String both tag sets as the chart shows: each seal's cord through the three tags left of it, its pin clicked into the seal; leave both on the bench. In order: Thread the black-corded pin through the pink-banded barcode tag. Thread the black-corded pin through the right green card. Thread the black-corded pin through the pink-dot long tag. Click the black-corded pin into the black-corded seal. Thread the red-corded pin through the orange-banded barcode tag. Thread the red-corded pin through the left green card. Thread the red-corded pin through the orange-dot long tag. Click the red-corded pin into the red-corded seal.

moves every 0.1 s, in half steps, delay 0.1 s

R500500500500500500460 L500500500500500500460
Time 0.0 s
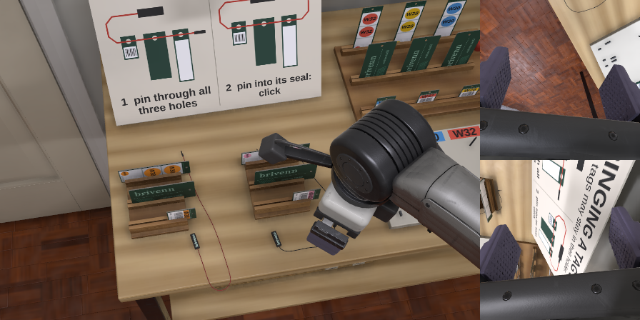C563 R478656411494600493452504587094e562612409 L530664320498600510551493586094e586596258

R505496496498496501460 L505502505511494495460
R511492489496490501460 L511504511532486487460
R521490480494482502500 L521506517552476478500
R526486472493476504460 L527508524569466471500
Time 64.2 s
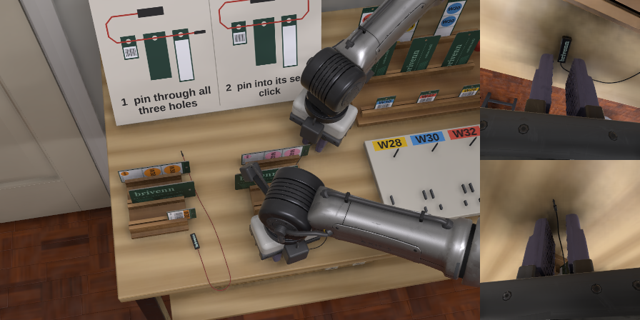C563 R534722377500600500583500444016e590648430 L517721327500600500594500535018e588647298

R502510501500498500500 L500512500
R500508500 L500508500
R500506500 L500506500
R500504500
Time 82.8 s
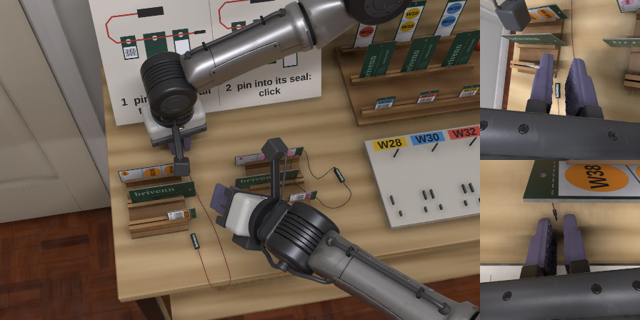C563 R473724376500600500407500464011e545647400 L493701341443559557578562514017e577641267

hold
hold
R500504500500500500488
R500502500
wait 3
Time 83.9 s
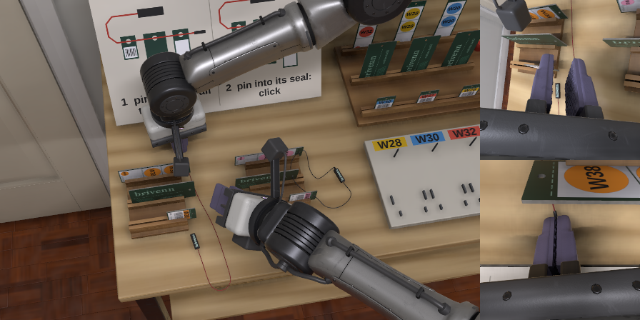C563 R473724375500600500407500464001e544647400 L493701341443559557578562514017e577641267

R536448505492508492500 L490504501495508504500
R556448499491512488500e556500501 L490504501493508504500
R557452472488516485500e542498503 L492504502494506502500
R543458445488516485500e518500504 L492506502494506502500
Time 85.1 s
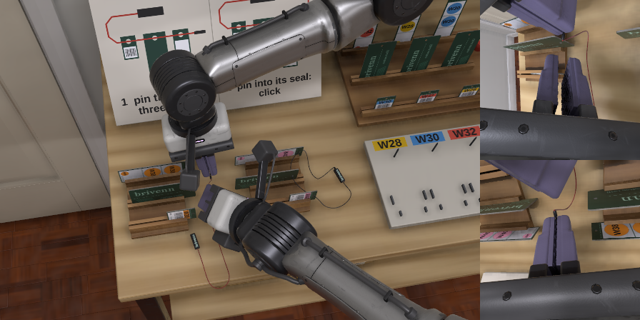C563 R488704354517597483403514482001e552646399 L488704341448562558575566497009e567640264

hold
hold
L500502500
L497502505498502501500
L493502512496504501500
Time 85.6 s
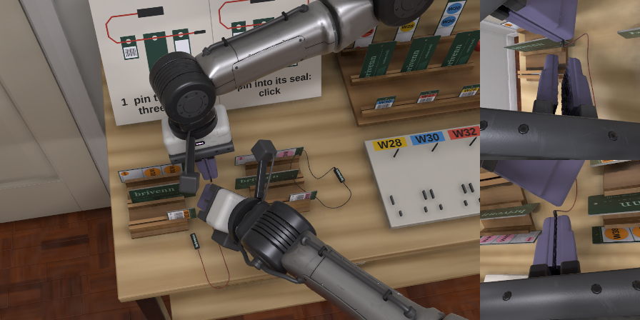C563 R488704353517597482403514482001e552646399 L488704341448562558575566497009e567641264

L492502515
L495502512498502499500
L498502507
hold
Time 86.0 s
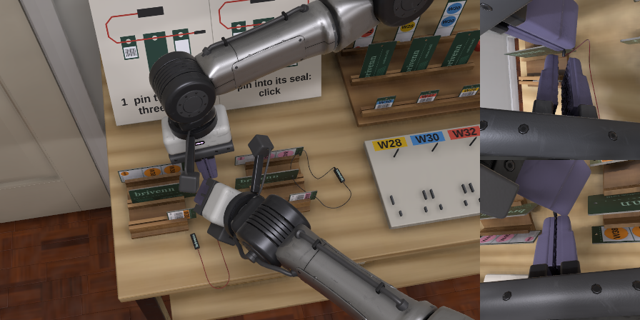C563 R488704353517597482403514482001e552646399 L486704344449564558575566494009e565641266

hold
hold
hold
hold
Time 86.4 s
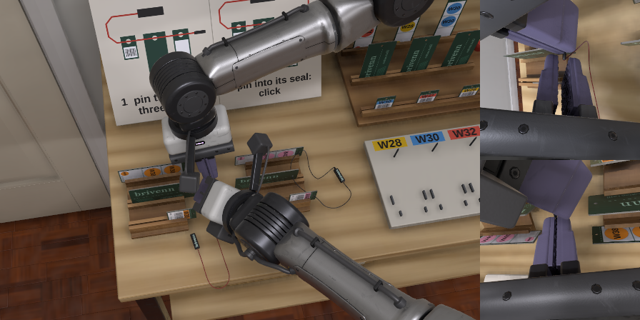C563 R488704353517597482403514482001e552646399 L486705344449564558575565494009e564641267

hold
hold
L500500500500500500491
hold
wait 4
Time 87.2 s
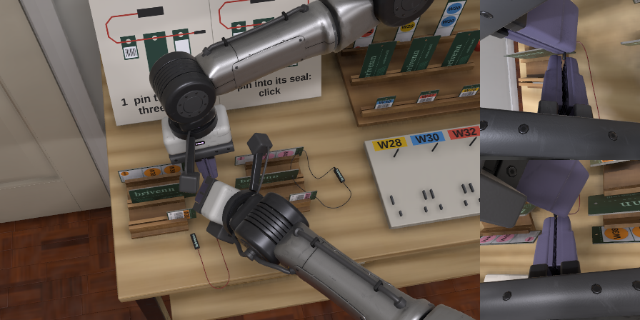C563 R488704353517597482403514482001e552646399 L486705344449564558575565494003e564641267

hold
hold
hold
hold
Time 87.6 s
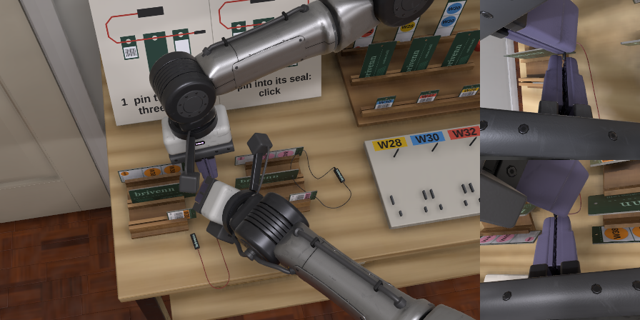C563 R488704353517597482403514482001e552646399 L486705344449564558575565494002e564641267

hold
hold
R500500500500500500514
R500500500500500500508
hold
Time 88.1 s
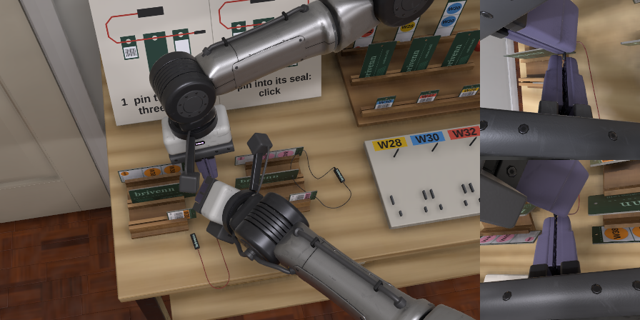C563 R488704353517597482403514482001e552646399 L486705344449564558575565494002e564641267

hold
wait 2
L501500498
R500504506497500505500 L504500484
R501512510492502510500 L505502472
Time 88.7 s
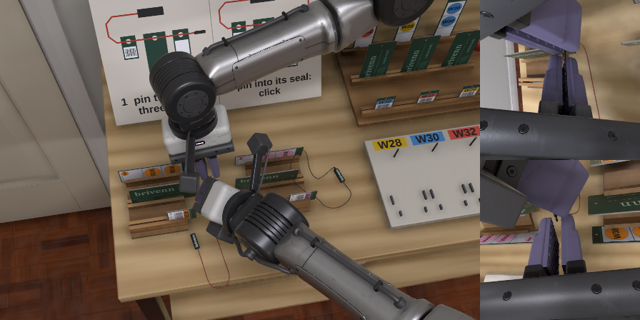C563 R488704353517597482403514482007e552646399 L486704344449564558575565494002e564641267

R502528501491502511500 L504506462503498497500
R503540487491500511500 L501510458508496492500
R497546474491500513500 L496516464511496487500
R493544473493502512500 L491520475512494484500
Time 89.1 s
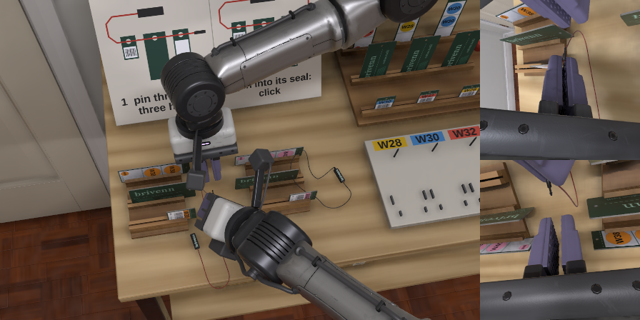C563 R488709353510597476402506482007e554647401 L487706337450564559577564497002e563639261

R478528481 L489522484514494482500
R464512489499500502500 L491524488516494481500
R454502490 L486526485514494484500
R456500491 L485530490510494485500
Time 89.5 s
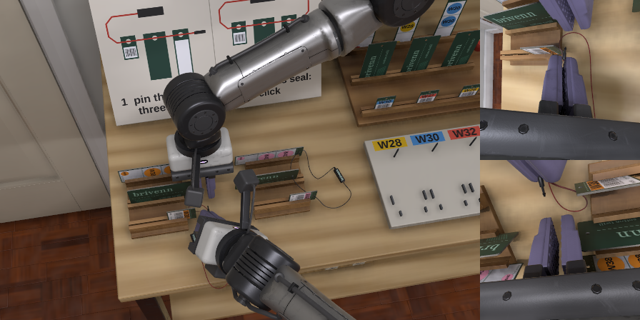C563 R484715349505596473401500483007e551646398 L485710333455563563584554506002e552634255

R469500494 L484528496506496490500
R484500496 L483524498
R503502495e494502510 L485522500
R514502490e500504515 L488516501
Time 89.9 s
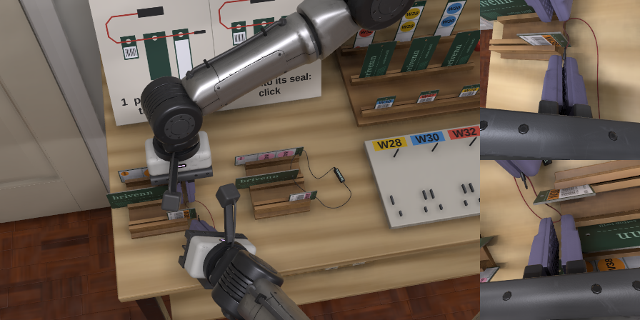C563 R477715348505596473402500483007e544646397 L482716332458563565587547511002e536629255

R514502490e502504514 L494508502
R510502491e498502509
R505502495 L502502499
hold
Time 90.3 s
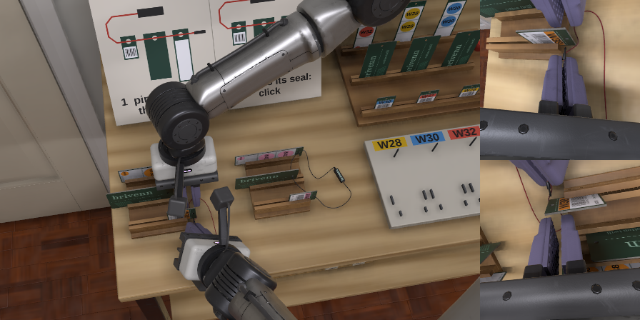C563 R480716346505596473402500483007e544647399 L480718332458563565587547511002e531628257

hold
hold
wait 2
L499498502
R499500498 L500498506
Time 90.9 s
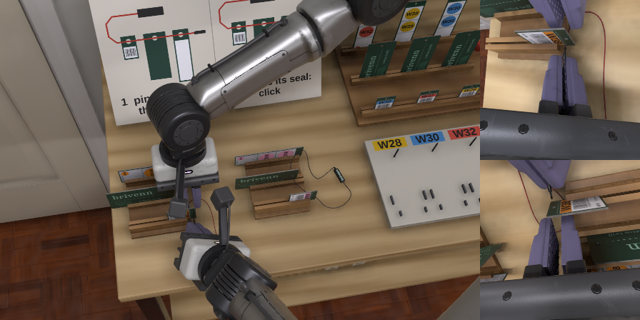C563 R480716345505596473402500483007e544647399 L480718332458563565587547511002e531628257

L500500508
R501500498 L498500509
L496500509
L496498509
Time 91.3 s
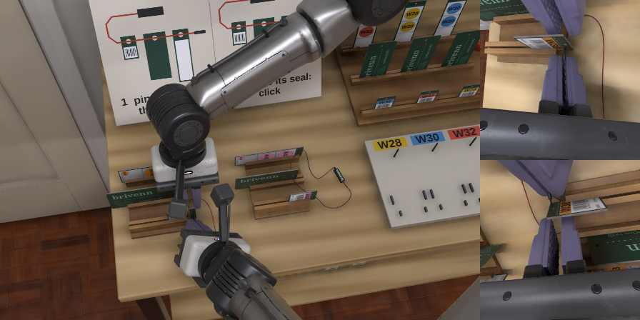C563 R480716345505596473402500483007e544646399 L480718333458563565587547511002e532629258

R499502498 L496498509
L498500507
R499500498 L501500504
R501500498 L505500503
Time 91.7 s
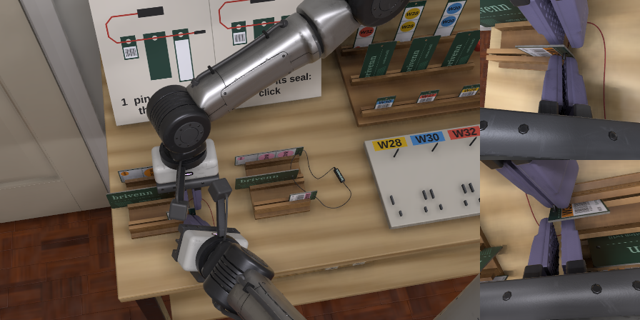C563 R480716345505596473402500483007e543646399 L479718335458563565587547511002e532629259

L502500501
L496502501
R500500500 L496502501
L501500502
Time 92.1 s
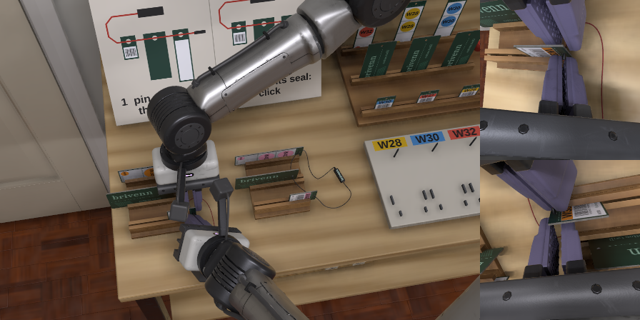C563 R480716344505596473402500483007e544646398 L479718335458563565587547511002e532630259

L504502501
L500502500
hold
L498498501
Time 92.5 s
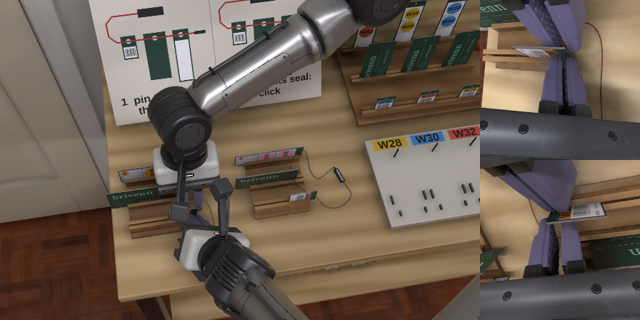C563 R480716344505596473402500483007e544646398 L480718335458563565587547511002e532630259

hold
hold
hold
L500500500
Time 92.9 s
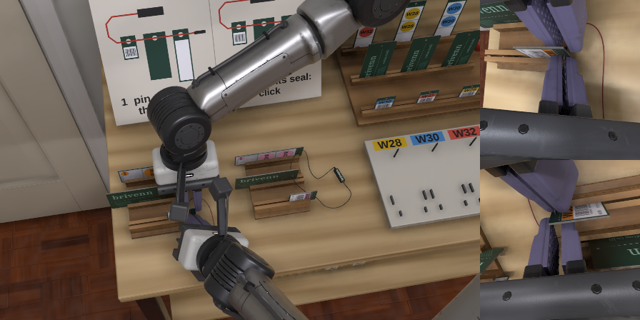C563 R480716344505596473402500483007e544646398 L480718335458563565587547511002e533630259

R500500500500500500492
hold
hold
hold
hold
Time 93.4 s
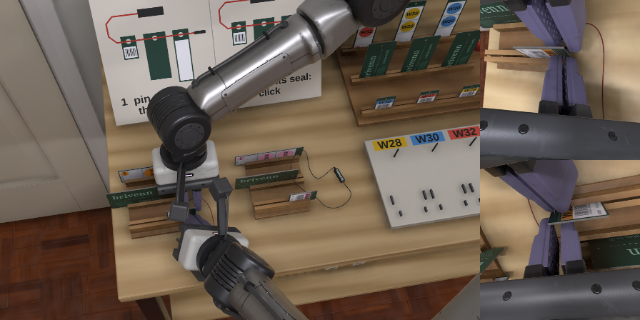C563 R480716344505596473402500483003e544646398 L480718335458563565587547511002e533630259

hold
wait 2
L500500500500500500514
L500500500500500500507
hold
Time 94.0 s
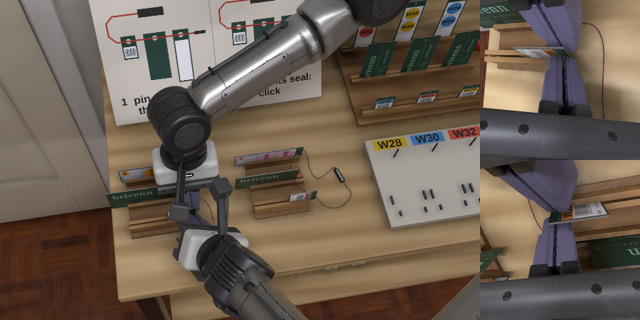C563 R480716344505596473402500483001e544646398 L480718335458563565587547511002e532630259

hold
hold
hold
hold
hold
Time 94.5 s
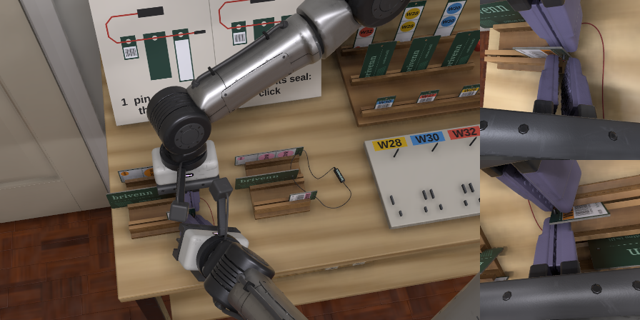C563 R480716344505596473402500483001e544646398 L480718335458563565587547511009e532630259

R501500502
R499502504 L501500498
R498502509 L501500496
R496502509 L500498494
R497500511 L500496492
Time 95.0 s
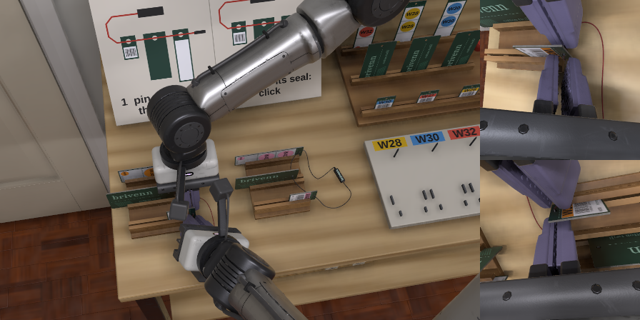C563 R480716345505596473402500483001e544646399 L480718335458563565587547511008e532630259

R497500513 L502496493
R498500517 L505490495
R496496524 L512482497
R499488525 L518474497499500498500
